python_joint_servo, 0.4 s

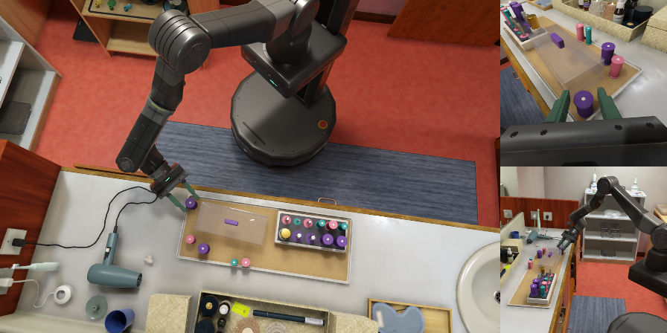R joints -3 70 58 63 71 58, 653 180 61, -3 85 -53, 100 3 0, 44. Torso joints 404. Camera 621 437 1073, -18 -21 -96, -74 67 0
arm.servo_j([-0.046, 1.222, 1.005, 1.106, 1.232, 1.007])
arm.gripper.move(0.044)
torso.move(0.404)

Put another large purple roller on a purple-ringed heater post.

arm.servo_j([-0.046, 1.242, 0.998, 1.110, 1.225, 0.995])
